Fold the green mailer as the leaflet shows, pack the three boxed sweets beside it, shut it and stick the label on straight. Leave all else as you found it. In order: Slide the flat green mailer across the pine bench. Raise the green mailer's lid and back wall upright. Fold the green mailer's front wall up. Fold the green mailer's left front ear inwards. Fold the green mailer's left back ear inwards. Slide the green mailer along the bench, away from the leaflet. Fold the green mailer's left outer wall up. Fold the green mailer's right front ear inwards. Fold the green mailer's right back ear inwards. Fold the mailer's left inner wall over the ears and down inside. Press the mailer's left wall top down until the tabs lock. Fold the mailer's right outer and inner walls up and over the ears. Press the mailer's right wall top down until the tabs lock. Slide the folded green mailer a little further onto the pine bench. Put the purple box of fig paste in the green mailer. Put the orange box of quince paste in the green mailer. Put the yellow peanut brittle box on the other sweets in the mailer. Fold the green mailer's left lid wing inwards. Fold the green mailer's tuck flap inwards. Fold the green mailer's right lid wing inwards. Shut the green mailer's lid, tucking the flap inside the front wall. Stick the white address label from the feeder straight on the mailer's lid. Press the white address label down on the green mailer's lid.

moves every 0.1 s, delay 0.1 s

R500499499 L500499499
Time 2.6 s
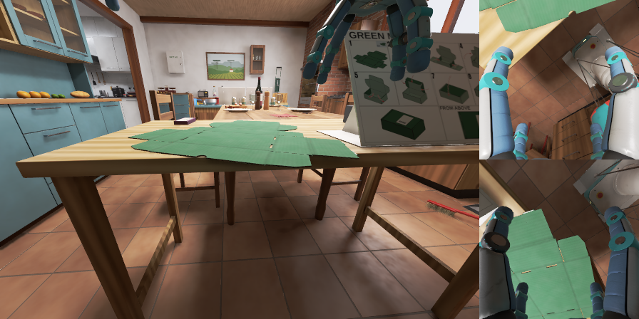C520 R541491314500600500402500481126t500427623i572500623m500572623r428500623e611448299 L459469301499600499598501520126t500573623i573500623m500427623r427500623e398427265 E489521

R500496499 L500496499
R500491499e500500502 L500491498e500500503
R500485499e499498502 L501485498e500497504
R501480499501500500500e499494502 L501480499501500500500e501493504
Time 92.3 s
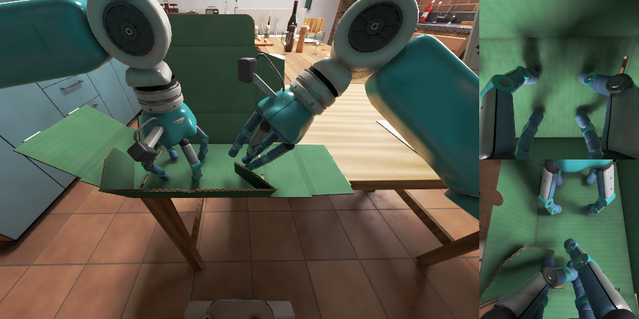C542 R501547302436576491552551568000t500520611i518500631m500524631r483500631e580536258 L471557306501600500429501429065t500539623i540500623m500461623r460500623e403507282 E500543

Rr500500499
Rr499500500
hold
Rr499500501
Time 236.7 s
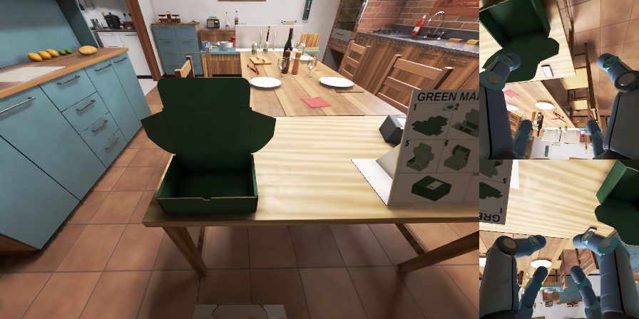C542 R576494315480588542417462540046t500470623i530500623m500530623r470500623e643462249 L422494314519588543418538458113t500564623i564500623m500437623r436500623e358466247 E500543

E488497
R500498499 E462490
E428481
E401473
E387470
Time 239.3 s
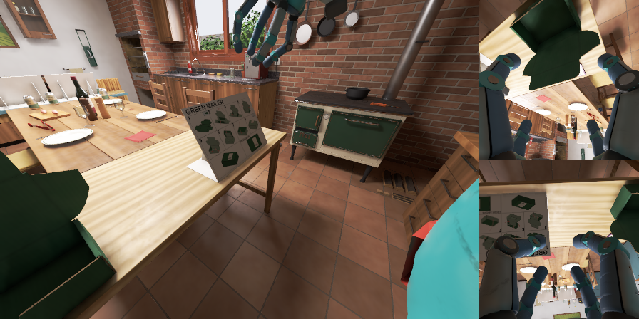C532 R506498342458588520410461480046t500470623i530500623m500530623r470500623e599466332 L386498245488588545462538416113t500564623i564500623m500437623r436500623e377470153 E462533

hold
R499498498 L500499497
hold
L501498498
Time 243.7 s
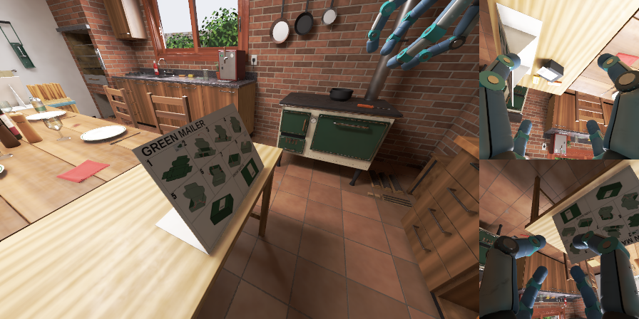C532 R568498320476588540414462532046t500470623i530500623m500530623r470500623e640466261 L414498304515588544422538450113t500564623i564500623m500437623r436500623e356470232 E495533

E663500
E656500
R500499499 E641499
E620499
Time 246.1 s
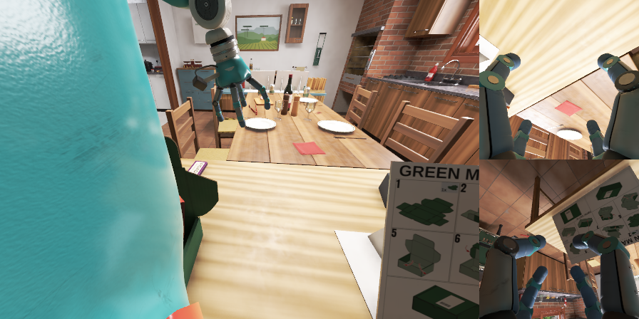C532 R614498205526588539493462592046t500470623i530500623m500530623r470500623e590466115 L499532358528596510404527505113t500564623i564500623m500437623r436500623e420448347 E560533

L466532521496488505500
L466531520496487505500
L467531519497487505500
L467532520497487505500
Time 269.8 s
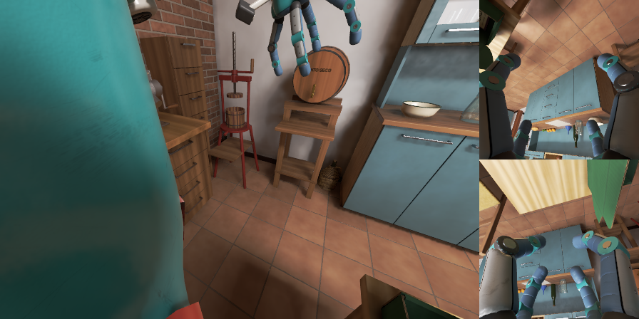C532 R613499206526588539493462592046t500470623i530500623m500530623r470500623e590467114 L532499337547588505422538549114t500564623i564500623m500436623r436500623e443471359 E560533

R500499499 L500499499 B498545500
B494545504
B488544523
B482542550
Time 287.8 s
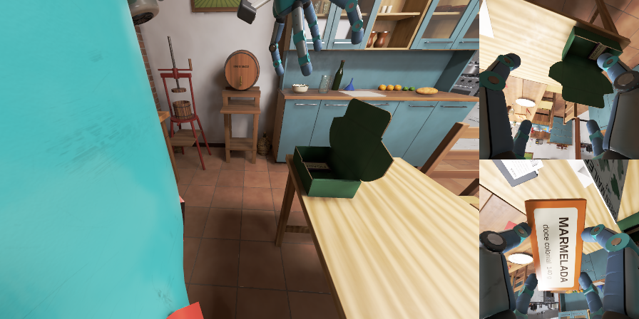C532 R611499204526588539492462592081t500450623i542500623m500544623r453500623e591465115 L532499337547588505422538549114t500564623i564500623m500436623r436500623e440471358 E560533

R500499499i471504492m497470492r533504492 B499490441
Ri471504492m497470492r533504492 B498488440
Ri471504492m497470492r533504492 B498486436
R500498499i471504492m497470492r533504492 B499484433
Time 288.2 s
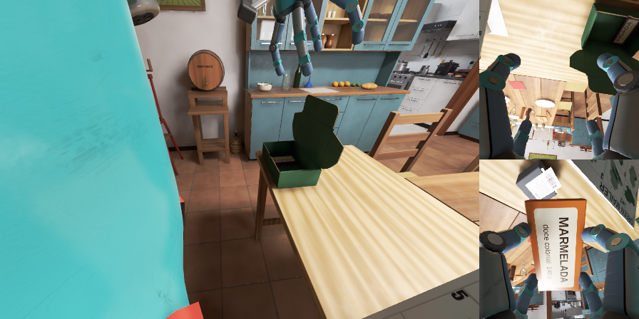C532 R612499204526588539492462592081t500450623i542500623m500544623r453500623e592465115 L532499336547588505422538549114t500564623i564500623m500436623r436500623e439471358 E560533

Ri471504492m497470492r533504492 B498482430
Rt500518498i471504492m497470492r533504492 B498481430
Ri471504492m497470492r533505492 L499499500 B498478428
Ri471505492m497470492r533505492 B498476428
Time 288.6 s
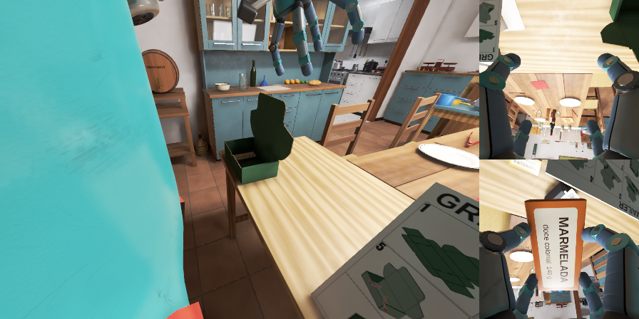C532 R612499204526588539492462592081t500450623i542500623m500544623r453500623e589465113 L533499336547588505422538549114t500564623i564500623m500436623r436500623e443471359 E560533

Ri472505492m497470492r533505492 B497474429
Ri472505492m497470492r533505492 B496472424
Ri472505492m497470492r533505492 B497470419
R499498499i472505492m497470492r533505492 L499498499 B497467416
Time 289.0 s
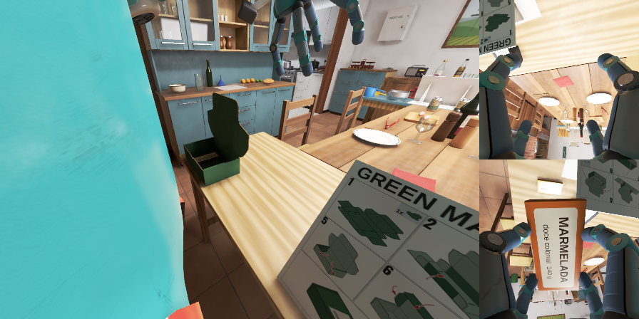C532 R612499204526588539492462592081t500450623i542500623m500544623r453500623e592465116 L533499336547588505422538549114t500564623i564500623m500436623r436500623e439471357 E560533

Ri472505492m497470492r533505492 B498464418
Ri472505492m497470492r533505492 B499462414
Ri472505492m497470492r533505492 B502460415
Ri472505492m497470492r533505492 B504457423
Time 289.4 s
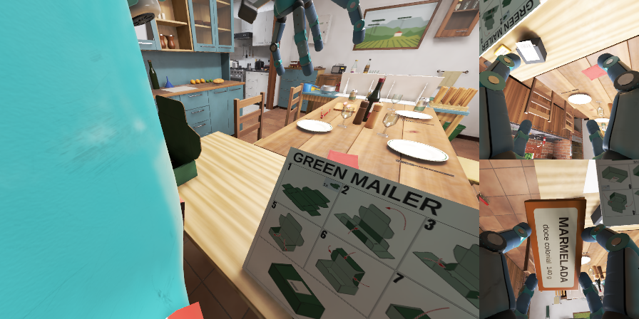C532 R612499204526588539492462592081t500450623i542500623m500544623r453500623e589465113 L533499336547588505422538549114t500564623i564500623m500436623r436500623e443471359 E560533

Ri472505492m497470492r533505492 L501499499 B506455422
Ri472505492m497470492r533505492 B507453429
Ri472505492m497470492r533505492 B507451435
Ri472505492m497470492r533505492 B507449439
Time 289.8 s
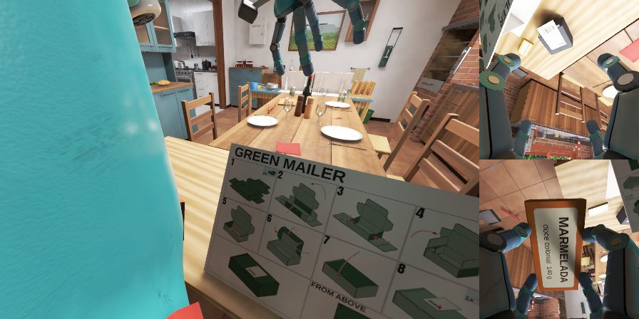C532 R612499204526588539492461592081t500450623i542500623m500544623r453500623e589465112 L533499336547588505422538549114t500564623i564500623m500436623r436500623e443471359 E560533

Ri472505492m497470492r533505492 B506447442
Ri472505492m497470492r533505492 B506445444
Ri472505492m497470492r533505492 B505443446
Ri472505492m497470492r533505492 B505441449
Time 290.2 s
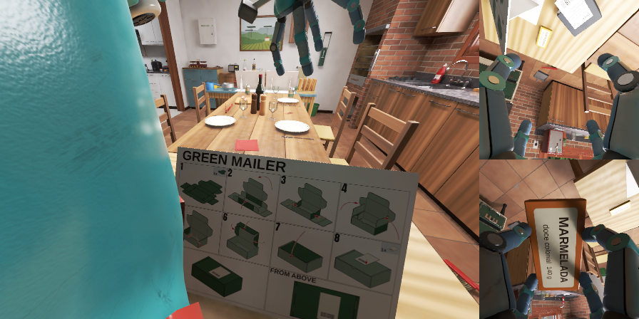C532 R612499204526588539492462592081t500450623i542500623m500544623r453500623e591465115 L533499336547588505422538549114t500564623i564500623m500436623r436500623e439471357 E560533

Ri472505492m496470492r533505492 B504439453
Ri472505492m496470492r533505492 B503437455
Ri472505492m496470492r533505492 B503436459
Rt500517499i472505492m496470492r533506492 B503434463
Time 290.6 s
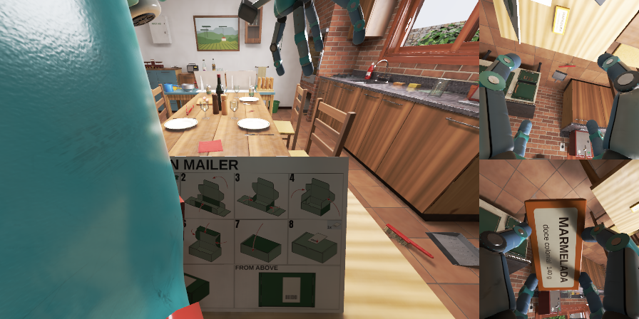C532 R612499204526588539492461592081t500450623i542500623m500544623r453500623e591465115 L533499336547588505422538549114t500564623i564500623m500436623r436500623e440471358 E560533

R501499500i472506492m496470492r533506492 B502432466
Ri472506492m496470492r533506492 B501431469
Ri472506492m496470492r533506492 B501429474
R499498500i472506492m496470492r533506492 L498499500 B501428480
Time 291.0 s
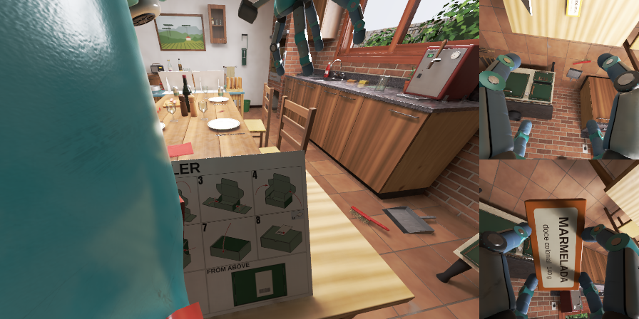C532 R612499204526588539492462592081t500450623i542500623m500544623r453500623e590465114 L533499336547588505422538549114t500564623i564500623m500436623r436500623e441471358 E560533

Ri473506492m496470492r533506492 B500426484
Ri473506492m496470492r533506492 B499425488
Ri473506492m496470492r533506492 B499424494
Ri473506492m496470492r533506492 B498423499
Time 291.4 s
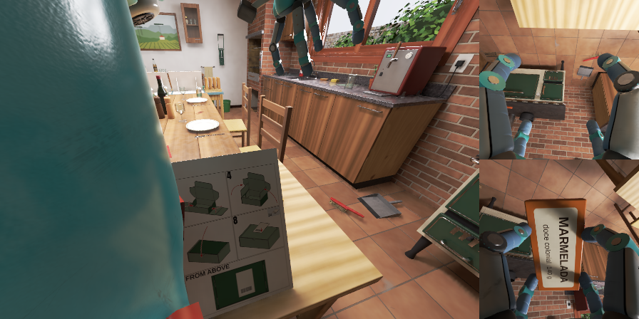C532 R612499204526588539492462592081t500450623i542500623m500544623r453500623e590465113 L532499336547588505422538549114t500564623i564500623m500436623r436500623e441471358 E560533

Ri473506492m496470492r533506492 B498422504
Ri473506492m496470492r533506492 B497422501
Ri473506492m496470492r533506492 B497421505
Ri473506492m496470492r533506492
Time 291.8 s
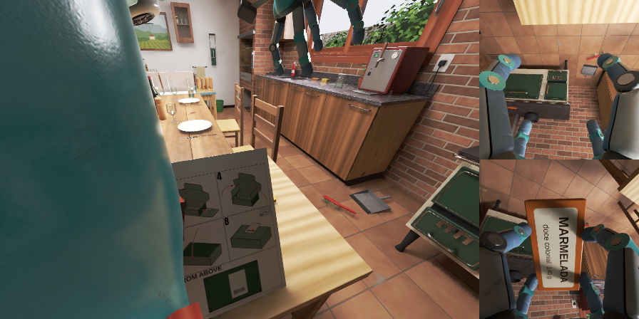C532 R612499204526588539492462592081t500450623i542500623m500544623r453500623e588465112 L532499336547588505422538549114t500564623i564500623m500436623r436500623e443471359 E560533

Ri473506492m496470492r533506492
Ri473506492m496470492r533506492
Ri473506492m496470492r533506492
Ri473506492m496470492r533506492
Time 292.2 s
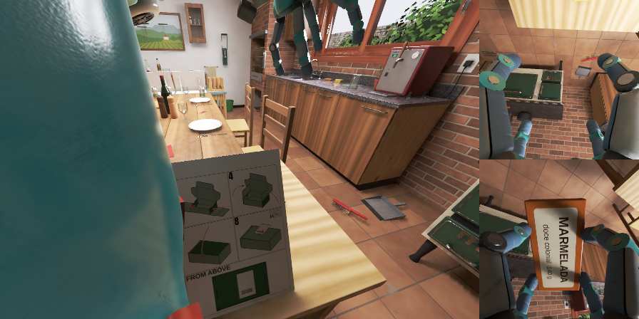C532 R612499204526588539492462592081t500450623i542500623m500544623r453500623e589465113 L532499336547588505422538549114t500564623i564500623m500436623r436500623e443471359 E560533

Ri473506492m496470492r533506492
Ri473506492m496470492r533506492
Ri473506493m496470492r533506492
R497497501i473506493m496470492r533506492
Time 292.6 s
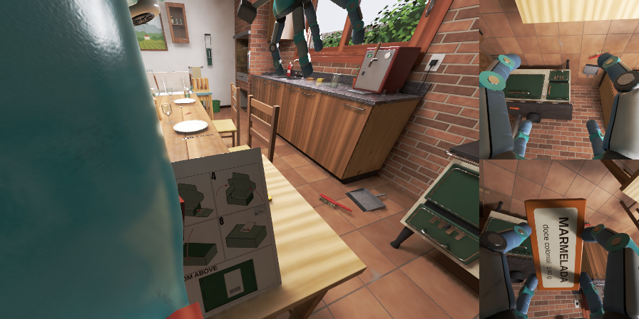C532 R612499204526588539492462592081t500450623i542500623m500544623r453500623e587465111 L532499336546588505422538549114t500564623i564500623m500436623r436500623e443471359 E560533

Ri473506493m496470492r533506492
R499498497i473507493m496470492r533507492 L499505499500500502500 B502501488
R501499495500501500500i473507493m496470492r533507492 L499525503499500507500
R503501499t499516499i473507493m496470492r533507492 L496543509498499511500
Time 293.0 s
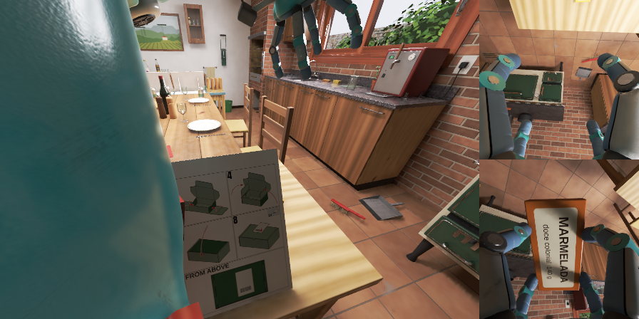C532 R612499203527588539493461592081t500450623i542500623m500544623r453500623e588465113 L532504337543590505420535549114t500564623i564500623m500436623r436500623e444473360 E560533

R498499498500501500500i473507493m495470492r533507492 L493550509498499512500
R493496494i474507493m495470492r533507492 L486546503499499511500
R497497499500499500500i474507493m495470492r533507492 L485548504499498510500
R503499505i474507493m495470492r533507492 L489552508499497509500
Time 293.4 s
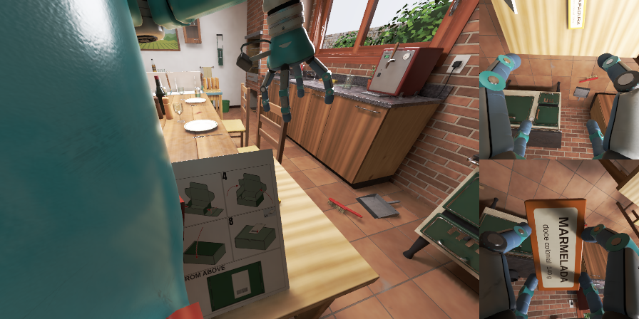C532 R612499203527588539493461592081t500450623i542500623m500544623r453500623e588464112 L528523340528596503415523547114t500564623i564500623m500436623r436500623e445479360 E560533

R503500505500499500500i474507493m495470492r533507492 L492552508499498509500
Ri474507493m495470492r533507492 L491550505499499508500
Ri474507493m495470492r533507492 L491549503499499507500
Ri474507493m495470492r533507492 L492550505500498507500
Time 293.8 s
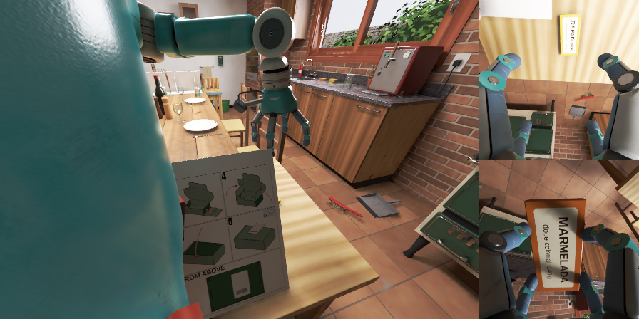C532 R612499204526588539492461592081t500450623i542500623m500544623r453500623e588465112 L523547342515599501411513544114t500564623i564500623m500436623r436500623e444489358 E560533

R500498501i474507493m495470492r533507492 L494551506500498507500
Ri474507493m495470492r533507492 L495551505499499507500
Ri474507493m495470492r533507492 L494550504499499507500
Ri474507493m495470492r533507492 L494543503500499505500
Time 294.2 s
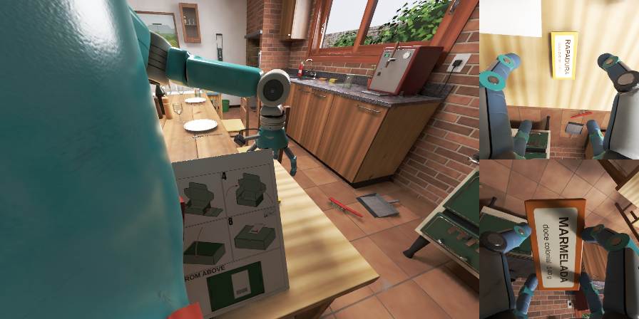C532 R612499204526588539492461592081t500450623i542500623m500544623r453500623e588465112 L520573344503600500409502542114t500564623i564500623m500436623r436500623e448502354 E560533

Ri474507493m495470492r533507492 L496524501
Rt499516499i474507493m495470492r533507492 L499506500500500501500
Rt499516499i474507493m495470492r533507492
Rt499516499i474507493m495470492r533507492
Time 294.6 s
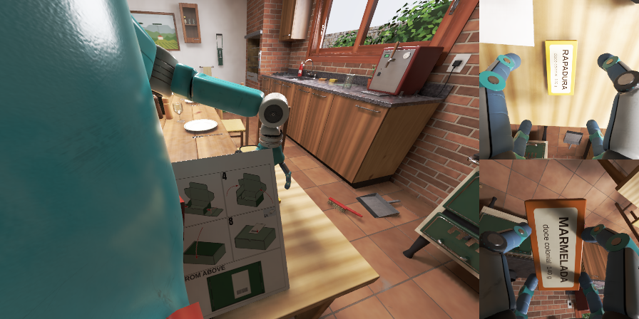C532 R612499204526588539492461592081t500450623i542500623m500544623r453500623e589465112 L519580345500600500409500542114t500564623i564500623m500436623r436500623e450506352 E560533

Rt499516499i474507493m495470492r533507492
Rt499516499i474507493m495470492r533507492
Rt499516499i474507493m495470492r533507492 L499498500
Rt499516499i474507493m495470492r533507492
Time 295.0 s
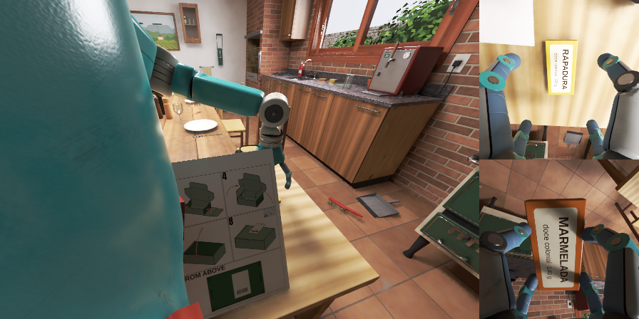C532 R612499204526588539492461592081t500450623i542500623m500544623r453500623e589465112 L519579345500600500409500542114t500564623i564500623m500436623r436500623e450506352 E560533

Ri474508493m495470492r533507492 L499498499
Ri474508493m495470492r533508492
Ri474508493m495470492r533508492
Rt499515499i474508493m495470492r533508492
Rt499515499i475508493m495470492r533508492 L498511501
Rt499515499i475508493m495470492r533508492 L496527502
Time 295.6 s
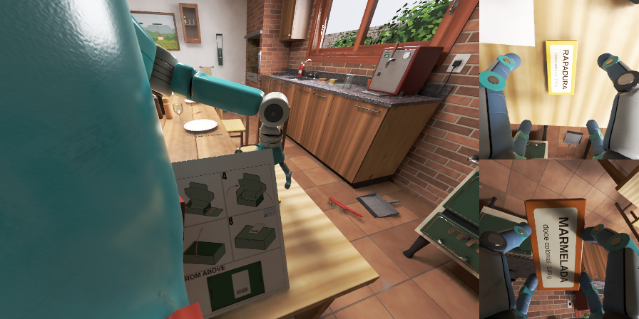C532 R612499204526588539492461592081t500450623i542500623m500544623r453500623e589465112 L519580345500600500409500542114t500564623i564500623m500436623r436500623e450506352 E560533

Rt499515499i475508493m495470492r533508492 L496536501
Rt499515499i475508493m495470492r533508492 L498536501500500499500
Rt499515499i475508493m494470492r533508492 L499530500
Rt499515499i475508493m494470492r533508492 L500520500
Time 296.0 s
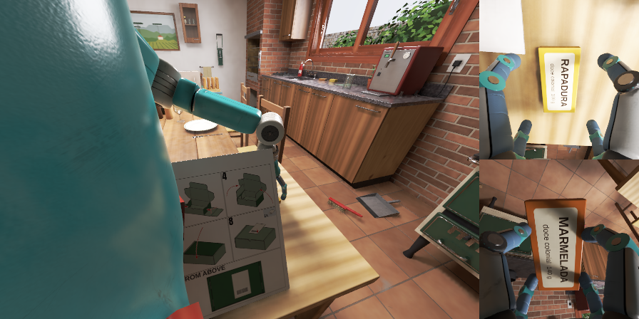C532 R612499204526588539492461592081t500450623i542500623m500544623r453500623e589465112 L517594345500600500409500542114t500564623i564500623m500436623r436500623e451512349 E560533

Rt499515499i475508493m494470492r533508492 L500513499
Rt499515499i475508493m494470492r533508492 L500510500
Rt499515499i475508493m494470492r533508492 L500506500
Rt499515499i475508493m494470492r533508492
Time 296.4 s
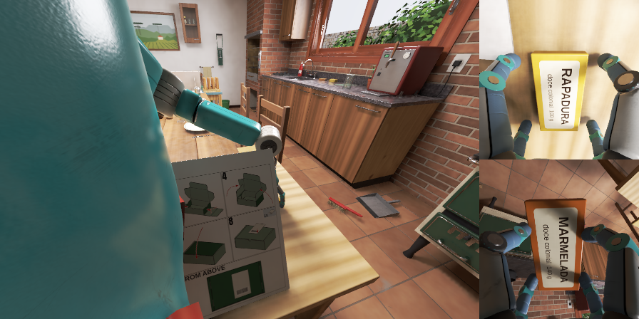C532 R612499204526588539492461592081t500450623i542500623m500544623r453500623e589465112 L517601345500600500409500542114t500564623i564500623m500436623r436500623e452516347 E560533

Rt499515499i475508493m494470492r533508492
Rt499515499i475508493m494470492r533508492
Rt499515499i475508493m494470492r533508492 Lt500499500i497500500m500502500r502500500
Rt499515499i475508493m494470492r533508492 Lt500496500i494500500m500505500r505500500
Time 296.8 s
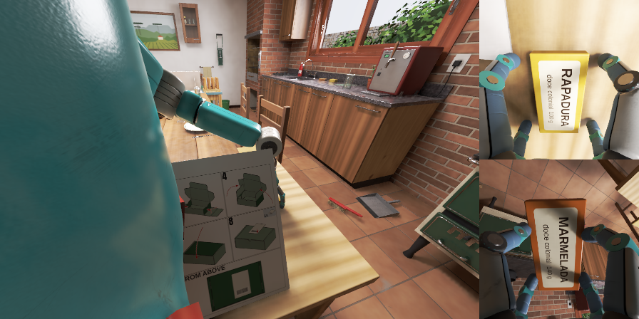C532 R612499204526588539492461592081t500450623i542500623m500544623r453500623e589465112 L518601345500600499409501542114t500564623i564500623m500436623r436500623e452516346 E560533

Rt499515499i475508493m494470492r533508492 Lt500496500m500505500
Rt499515499i475508493m494470492r533508492 Lt500496500i493500501m500505500r505500500
Rt499515499i475508493m494470492r533508492 Li493500501m500506500r505500500
Rt499515499i475508493m494470492r533508492 Lt500498500i492500501m500506500r505500500
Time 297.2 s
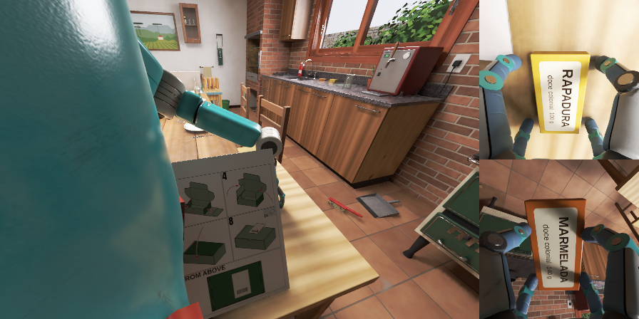C532 R612499204526588539492461592081t500450623i542500623m500544623r453500623e589465112 L518602345500600499409501542104t500559623i562500622m500442623r442500623e452516346 E560533

Rt499515499i475509493m494470492r533508492 Lt500498500m500506500r505500500
Rt499515499i475509493m494470492r533508492 Lt500497500i492500501m500506500r505500500
Rt499514499i475509493m494470492r533508492 Lt500497500i494500500m500506500r505500500
Rt499514499i475509493m494470492r533509492 Lt500497500i495500500m500506500r505500500
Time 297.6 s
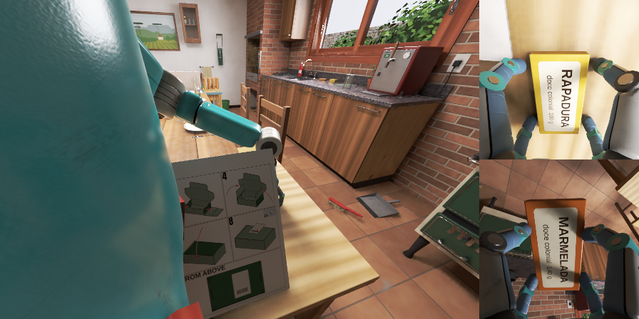C532 R612499204526588539492461592081t500450623i542500623m500544623r453500623e589465112 L518602345500600500409500542094t500556623i555500623m500449623r447500623e452516346 E560533

Rt499514499i475509493m494470492r533509492 Lt500497500i495500500m500505500r505500500
Rt499514499i476509493m494470492r533509492 Lt500496500i494500500m500505500r505500500
Rt499514499i476509493m494470492r533509492 Lt500496500i494500500m500505500r505500500
Rt499514499i476509493m494470492r533509492 Lt500495500i495500500m500500501r501500500
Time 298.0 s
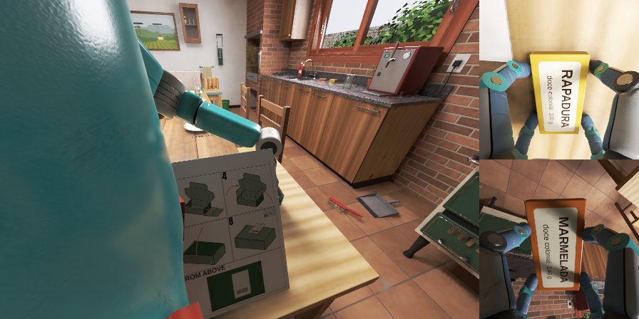C532 R612499204526588539492461592081t500450623i542500623m500544623r453500623e589465112 L518602345500600500409500542086t500553623i550500623m500453623r452500623e452516346 E560533

Rt499514499i476509493m494470492r533509492 Lt500496500i495500500m500499500
Ri476509494m494470492r533509492 Lt500496500i495500500
Ri476509494m494470492r533509492 Lt500496500i500500501
Ri476509494m494470492r533509492 Lt500499500i497500500m500504500r504500500
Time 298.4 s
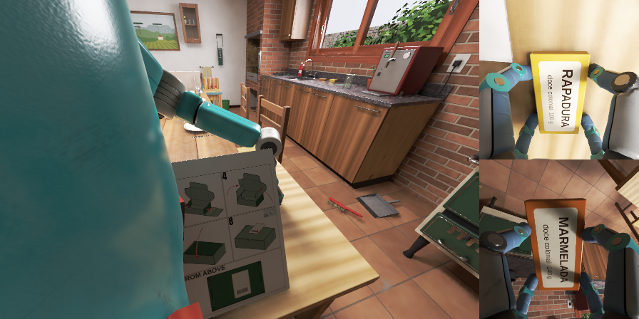C532 R612499204526588539492461592081t500450623i542500622m500544623r453500623e589465112 L517602345500600500409500542082t500548623i546500623m500453623r452500623e452516346 E560533

Ri476509494m494470492r533509492 Lt500490499i484500498m500516498r517500498
Ri476509494m494470492r533509492 Lt500482497i471500493m500528494r529500494
Ri476509494m494470492r533509492 Lt500478496i467500491m500532492r533500492
Ri476509494m494470492r533509492 L499496499
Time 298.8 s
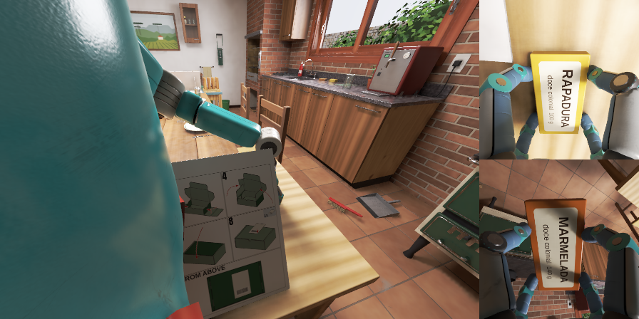C532 R612499204526588539492461592081t500450623i542500622m500544623r453500623e588465112 L517602345500600500409500542076t500546623i543500623m500456623r455500623e452516346 E560533

Rt499514500i476509494m493470492r533509492 L499492499m500530492r531500492
Rt499514500i476509494m493470492r533509492 L499485500
Ri476509494m493470492r533509492 L500477500
Rt499514499i476509494m493470492r533509492 L500471500
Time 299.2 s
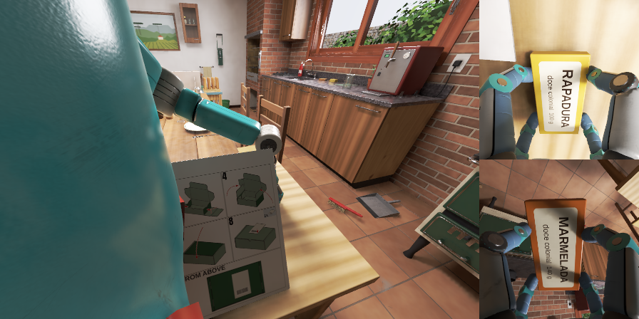C532 R612499204526588539492461592081t500450624i542500622m500544623r453500623e589465112 L517599345500600500409500542075t500545623i543500623m500457623r455500623e451515347 E560533

Rt499514499i476509494m493470492r533509492 L500467500
Rt499514499i476509494m493470492r533509492 L501460498500501498500
Rt499514499i476509494m493470492r533509492 L505453496501501494500
Rt499514499i476509494m493470492r533509492 L506450494501501492500
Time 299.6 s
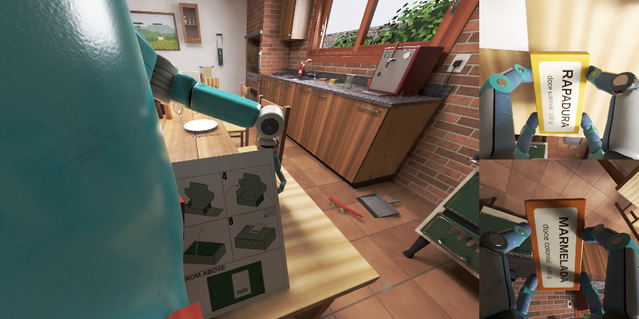C532 R612499204526588539492461592081t500450624i542500622m500544623r453500623e588465112 L518582345503600500410503542075t500545623i543500623m500457623r455500623e447505352 E560533

Rt499514499i476509494m493470492r533509492 L506449494501501493500
Rt499514499i476509494m493470492r533509492 L507449494501501493500
Rt499514499i476509494m493470492r533509492 L507449495501502492500
Rt499514499i477509494m493470492r533509492 L506450495501502492500
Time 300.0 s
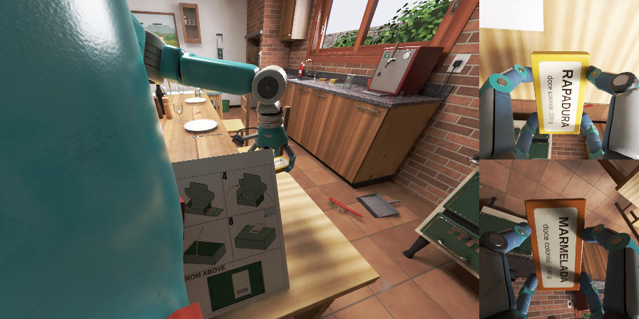C532 R612499204526588539492461592081t500450624i542500622m500544623r453500623e589465112 L522563343513599502411511544075t500545623i543500623m500457623r455500623e444498355 E560533

Rt499514499i477509494m493470492r533509492 L506450494501501492500
Rt499514499i477509494m493470492r533509492 L507449494500501492500
Rt499514499i477509494m493470492r533509492 L507449495500501492500
Rt499514499i477509494m493470492r533509492 L506450495501501492500
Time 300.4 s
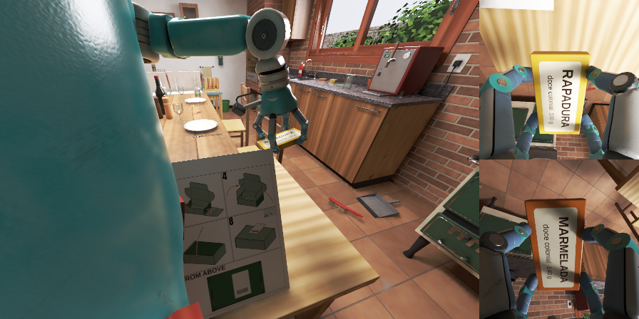C532 R612499204526588539492461592081t500450624i542500622m500544623r453500623e589465112 L525540341526597503414521546075t500545623i543500623m500457623r455500623e442488357 E560533

Rt499514499i477509494m493470492r533509492 L506450495501501492500
Rt499514499i477509494m493470492r533509492 L507450494501501493500
Rt499514499i477509494m493470492r533509492 L507450494501501493500
Rt499514499i477509494m493470492r533509492 L507449495501501492500
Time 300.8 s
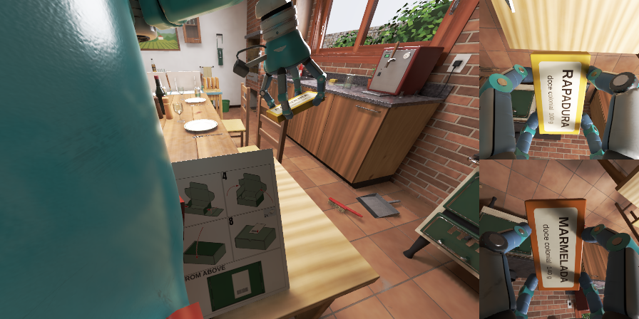C532 R612499204526588539492461592081t500450624i542500622m500544623r453500623e589465112 L529516338538592505418532548075t500545623i543500623m500457623r455500623e441476359 E560533

Rt499514499i477509494m493470492r533509492 L506450495501501492500
Rt499514499i477509494m493470492r533509492 L504465496501501494500
Rt499514499i477509494m493470492r533509492 L501485498
Rt499514499i477509494m493470492r533509492 Li470501491r531501492
